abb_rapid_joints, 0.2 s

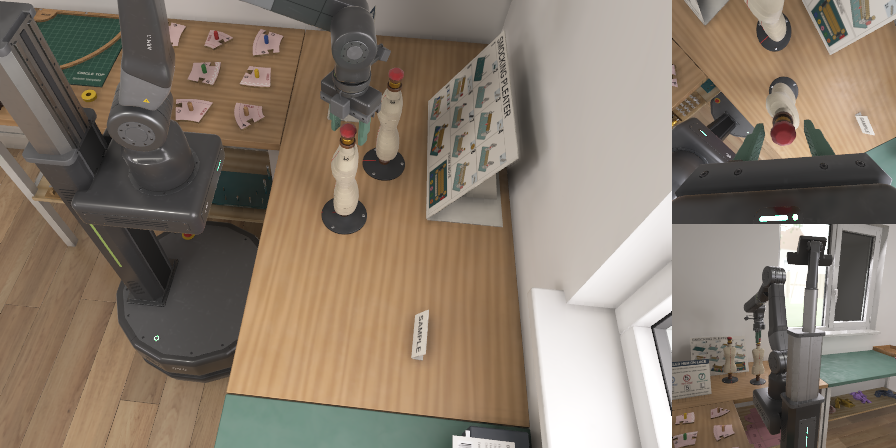R joints -8 23 90 0 67 129, 499 -4 309, 0 0 -100, 86 -51 0, 56. Torso joints 502. Base. Camera 541 -737 1096, -5 54 -84, 99 11 1
MoveAbsJ [-8.0,22.8,90.0,-0.1,67.2,128.8], vmax, fine, tool0;
g_MoveTo 55.9;
Set_torso [502.3];
Set_base [0.0,0.0,0.0];

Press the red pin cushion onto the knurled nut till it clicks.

MoveAbsJ [-8.0,21.1,87.6,0.0,71.3,128.8], vmax, fine, tool0;
Set_base [0.0,-0.1,0.0];
